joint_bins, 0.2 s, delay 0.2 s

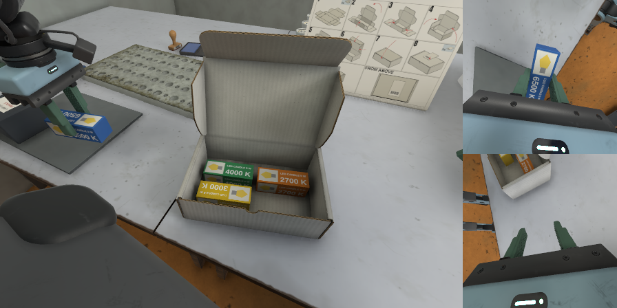R joints 145 42 -98 89 -52 77 -56, 560 -145 915, -9 49 -87, 98 18 0, 55. L joints 135 99 -75 127 -77 109 -39, 331 467 885, 0 1 -100, -94 -35 0, 36. Torso joints 246. Base. Head 33 48. Camera 228 43 1144, 56 37 -74, 55 -84 0

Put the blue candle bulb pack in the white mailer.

128 128 128 128 128 128 128 128 124 93 134 141 136 123 177 61 128 128 128 128 128 128
